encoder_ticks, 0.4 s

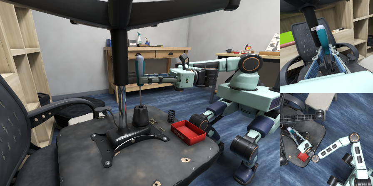R joints 54 99 90 122 -7 -83 85, 700 -32 772, 97 -26 1, -26 -97 1, 21. Torso joints 25. Base. Camera 942 390 886, -45 -83 -33, -88 47 0
2665,3172,3071,3437,1963,1107,3013,21,25,0,0,2048

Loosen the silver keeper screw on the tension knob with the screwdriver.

2853,3148,3055,3448,2001,1536,3024,0,25,0,0,2048
